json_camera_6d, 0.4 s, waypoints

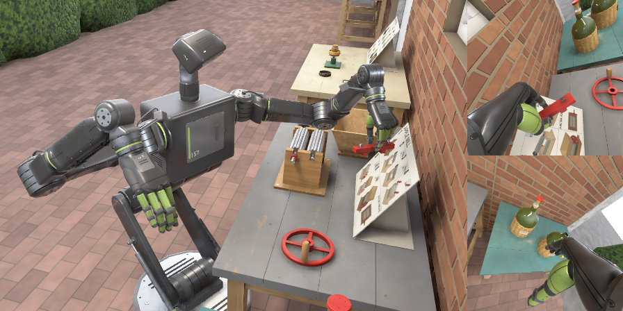R -169 119 918, -2 87 49, 69 37 -62, 96, tips 15 -12 123, 21 106 124, 4 106 125, -13 107 122, -28 104 102. L 438 -31 1313, -3 88 48, -30 -47 83, 6, tips 15 -32 124, 15 -62 125, 7 -45 62, -10 -43 56, -22 -41 51. Base. Camera 925, 2 -87 -49
{"right": {"position": [-0.169, 0.119, 0.918], "rotation": [0.720, -0.327, 0.612, 0.693, 0.369, -0.619], "gripper": 0.096, "thumb": [0.015, -0.012, 0.123], "index": [0.021, 0.106, 0.124], "middle": [0.004, 0.106, 0.125], "ring": [-0.013, 0.107, 0.122], "little": [-0.028, 0.104, 0.102]}, "left": {"position": [0.438, -0.031, 1.313], "rotation": [-0.952, 0.121, -0.280, -0.303, -0.468, 0.830], "gripper": 0.006, "thumb": [0.015, -0.032, 0.124], "index": [0.015, -0.062, 0.125], "middle": [0.007, -0.045, 0.062], "ring": [-0.010, -0.043, 0.056], "little": [-0.022, -0.041, 0.051]}, "base": [0.000, 0.000, 0.000]}

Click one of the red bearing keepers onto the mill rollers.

{"right": {"position": [-0.169, 0.120, 0.918], "rotation": [0.720, -0.327, 0.612, 0.693, 0.369, -0.619], "gripper": 0.096, "thumb": [0.015, -0.012, 0.123], "index": [0.021, 0.106, 0.124], "middle": [0.004, 0.106, 0.125], "ring": [-0.013, 0.107, 0.122], "little": [-0.028, 0.104, 0.102]}, "left": {"position": [0.434, -0.108, 1.434], "rotation": [-0.996, 0.013, -0.084, -0.080, -0.486, 0.870], "gripper": 0.000, "thumb": [0.017, -0.052, 0.118], "index": [0.018, -0.044, 0.119], "middle": [0.006, -0.045, 0.063], "ring": [-0.011, -0.044, 0.055], "little": [-0.021, -0.041, 0.051]}, "base": [0.000, 0.000, 0.000]}
